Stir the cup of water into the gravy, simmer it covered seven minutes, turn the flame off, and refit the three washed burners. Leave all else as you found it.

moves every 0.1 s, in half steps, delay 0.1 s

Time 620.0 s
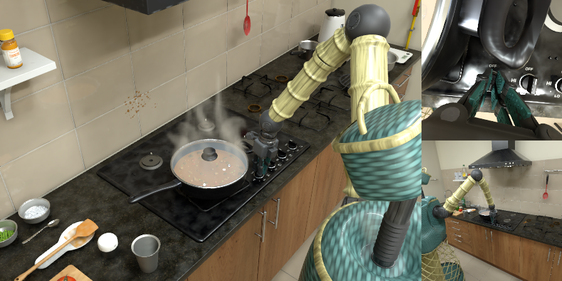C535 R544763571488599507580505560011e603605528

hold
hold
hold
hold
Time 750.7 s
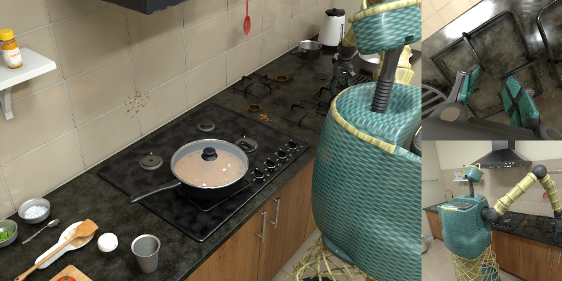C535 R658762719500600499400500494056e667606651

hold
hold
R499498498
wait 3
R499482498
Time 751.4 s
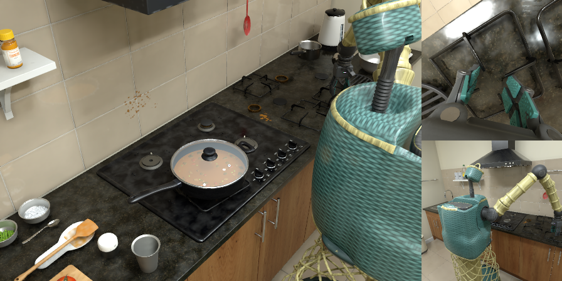C535 R658762719500600499400500495056e667606651

R498460497
R485434494502504499500
R466416486502510499500
R428424473500518500500e451450454
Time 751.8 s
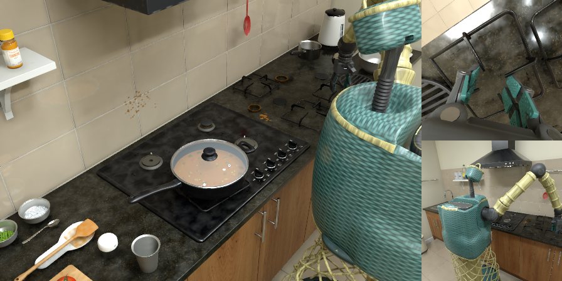C535 R657756719500600499400500496056e666601647

R395442457500526500500e428460463
R379456453500530500500e409468465
R377462454500530500500e406474464
R379466455500530500500e409480465
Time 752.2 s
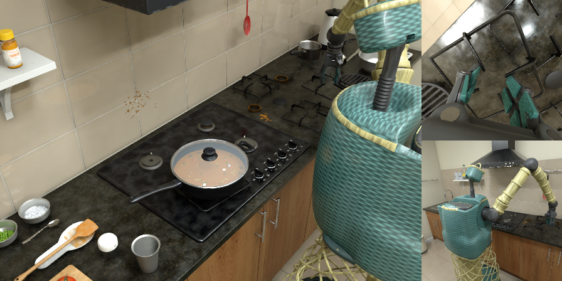C535 R641744713500600500401500511056e650591636

R381470458500530500500
R384482462500532503500
R382490460500532503500
R379494455498532501500
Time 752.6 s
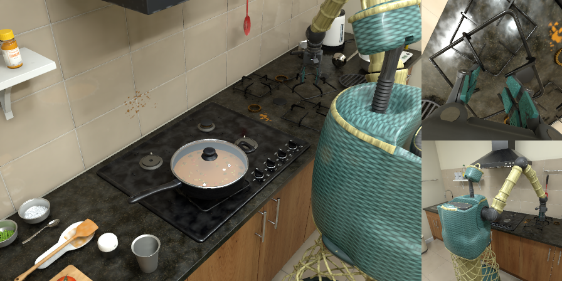C535 R615737704501600500406501534056e629587627

R376500452498532501500
R376508455500532500500
R378514458501532502500
R378516458501530502500
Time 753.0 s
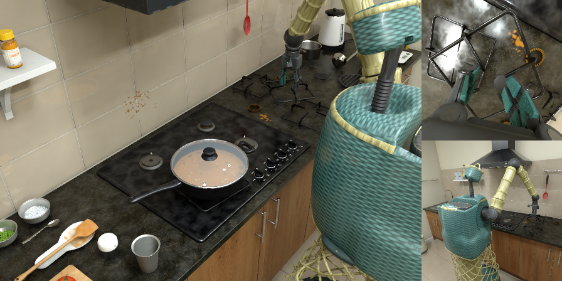C535 R586737693500600500419501559056e606588618

R379516455500530503500
R379516455498532501500
R378516458500532500500
R377516457501532502500
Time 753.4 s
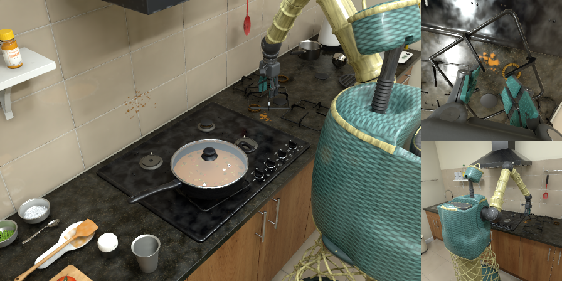C535 R563741685500600500433500574056e585594608

R377514457501532502500
R380514457501532502500e426540451
R378516458500530503500e452532474
R377516457500530503500e474524500
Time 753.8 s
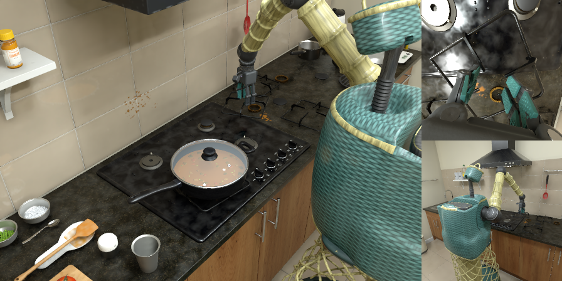C535 R534745675500600500456500590056e566602596

R378514458500532503500e479524506
R381514458500532503500e480526513
R384514459500530503500e484526522
R403514467501524502500e483528521
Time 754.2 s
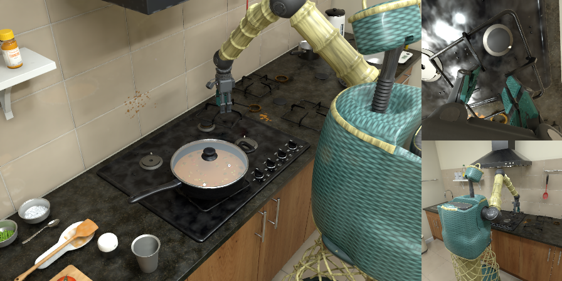C535 R508749666500600500479500598056e559609595

R426514477500518503500e485526517
R457520488500512503500e493520526
R482522496e497516525
R497516500
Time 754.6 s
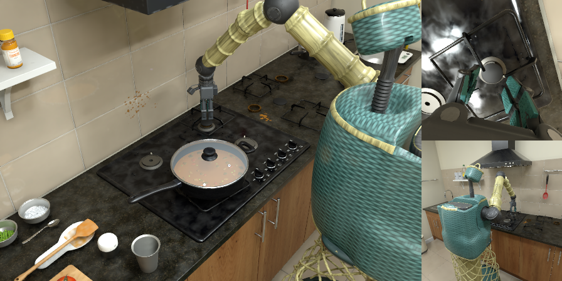C535 R492753660500600500493500600056e556614599

hold
hold
hold
hold
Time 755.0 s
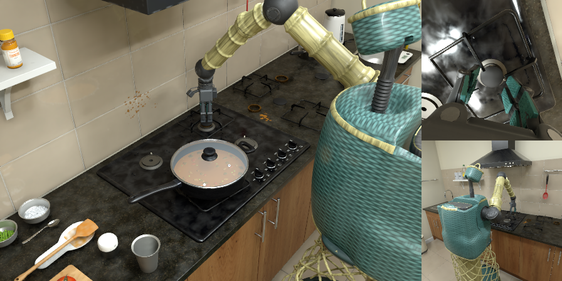C535 R491756660499600500494500600056e555615601

hold
hold
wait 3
R502498499
hold
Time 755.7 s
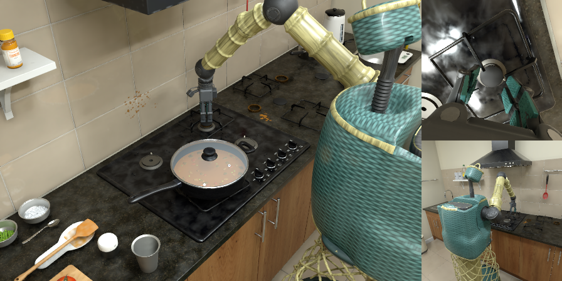C535 R491756660499600500494500600056e555615601

hold
hold
R502502499
R500508497499498498500
R500512497
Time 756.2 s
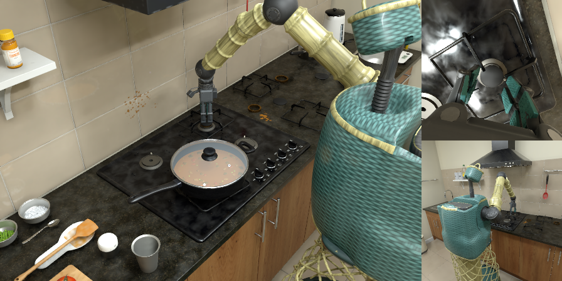C535 R492756660499600500494500600056e555616601

R500512500
R500510500
R502508499
R502504499
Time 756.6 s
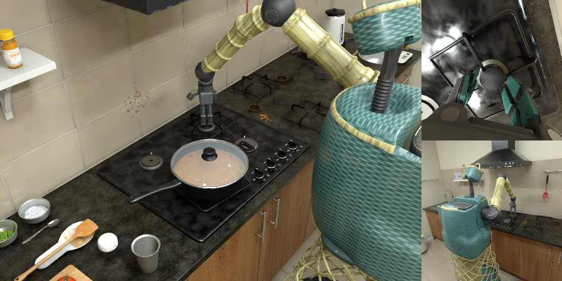C535 R491759660500600500493500600056e554618602

hold
hold
hold
hold
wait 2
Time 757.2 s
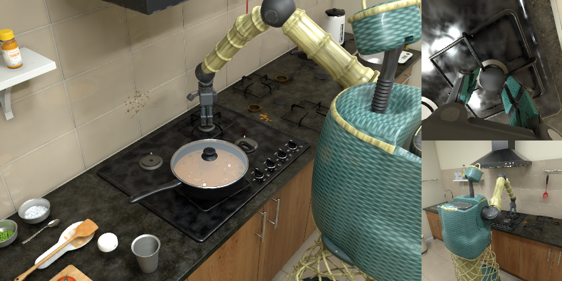C535 R492760660500600500493500600056e554618602

R499498498500500500518
R499496498
hold
R502498499
hold
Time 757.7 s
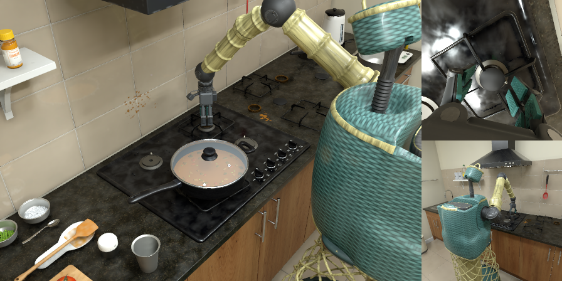C535 R491760660500600500493500600074e554618602

hold
R500484500
R504466502500498500516
R520456512500490500500
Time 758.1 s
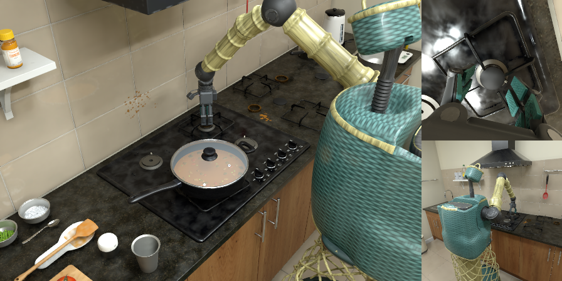C535 R491758660500600500493500600074e554617601

R541462526500480500500
R569486545500468500500
R591512558500460500500e562480573
R601522563500456500500e569486585
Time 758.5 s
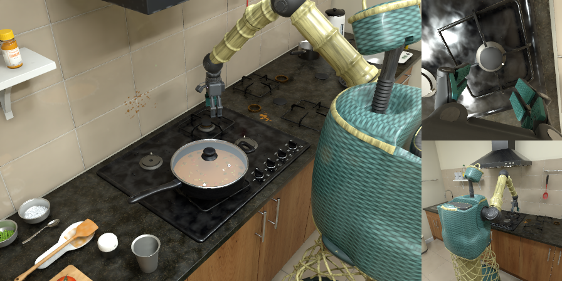C535 R503753667500600500475500597090e562611606

R601522563500452500500e569492585
R601522563500452497500e571496581
R601524563500454497500
R599524565500456500500
